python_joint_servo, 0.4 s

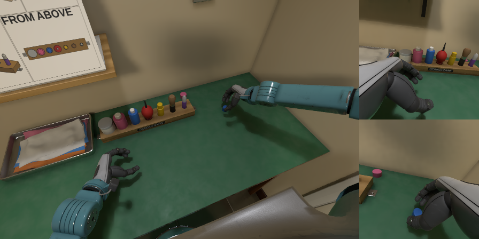R joints 55 68 -80 92 32 -27 89, 535 -389 819, 18 33 -93, 91 -41 3, 37, tips 15 20 124, 21 73 125, 4 72 125. L joints -8 12 -25 120 2 -44 64, 408 49 834, 24 -70 -67, -95 -32 0, 52, tips 15 -14 124, 21 -81 126, 4 -80 125. Torso joints 318. Base. Head -20 53. Camera 134 -26 1366, 57 -21 -80, -34 -94 0
right.servo_j([0.961, 1.179, -1.390, 1.597, 0.566, -0.479, 1.550])
right.gripper.move(0.037)
right.move_thumb(0.015, 0.020, 0.124)
right.move_index(0.021, 0.073, 0.125)
right.move_middle(0.004, 0.072, 0.125)
left.servo_j([-0.138, 0.206, -0.432, 2.101, 0.031, -0.774, 1.123])
left.gripper.move(0.052)
left.move_thumb(0.015, -0.014, 0.124)
left.move_index(0.021, -0.081, 0.126)
left.move_middle(0.004, -0.080, 0.125)
torso.move(0.318)
base.move(0.000, 0.000, 0.000)
head.move(-0.351, 0.920)

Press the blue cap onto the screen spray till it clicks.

right.servo_j([0.966, 1.160, -1.409, 1.482, 0.631, -0.392, 1.496])
right.gripper.move(0.038)
right.move_thumb(0.015, 0.021, 0.124)
left.move_thumb(0.015, -0.013, 0.124)
